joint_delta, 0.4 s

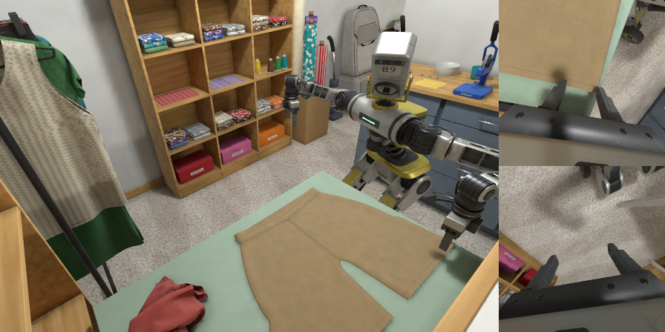R joints 7 82 21 129 -78 116 -128, 280 -363 867, 0 1 -100, 19 98 1, 93. L joints 98 116 -85 117 -87 102 -73, 221 510 818, 0 0 -100, -96 -27 0, 56. Torso joints 224. Base. Camera 946 822 1523, -27 -78 -57, -93 37 -7

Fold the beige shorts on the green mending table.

R178445785535447494477497 L500499501500500501500500 B500500500
